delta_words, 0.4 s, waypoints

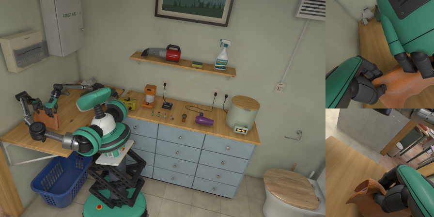R -744 1005 1404, 1 100 -1, -33 0 -94, 5, tips 17 40 122, 20 61 126, 4 59 126, -12 55 122, -28 55 109. L -871 1006 1433, 0 100 0, -13 0 -99, 5, tips 17 -41 122, 22 -61 125, 4 -61 126, -12 -56 122, -28 -57 109. Base. Camera 2011, 5 52 85, 99 -10 0

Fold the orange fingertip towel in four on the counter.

R right 6 up 4 near 1 tipaway 0 close 5t501522490i500483493m500492497r500499500l500500500 L right 6 up 5 near 1 tipaway 0 close 5t501479490i499516494m501508496r500501500l500500500 B407492501
